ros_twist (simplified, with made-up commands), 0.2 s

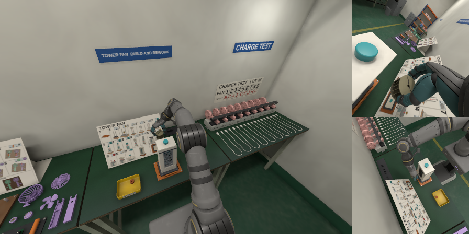R 557 36 244, -1 0 -100, 14 99 0, 43, tips 13 7 105, 21 63 105, 6 63 105. Base. Camera 21 127 776, 75 -29 -60, -36 -93 0

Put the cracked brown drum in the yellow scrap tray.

twist: {linear: {x: -0.033, y: 0.216, z: -0.083}, angular: {x: -0.01, y: -0.01, z: -0.17}}
gripper: {position: 0.029}
thumb: {thumb_x: 0.000, thumb_y: 0.000, thumb_z: 0.000}
index: {index_x: 0.000, index_y: 0.000, index_z: 0.000}
middle: {middle_x: 0.000, middle_y: 0.000, middle_z: 0.000}
cmd_vel: {linear: {x: 0.000, y: 0.000}, angular: {z: 0.00}}
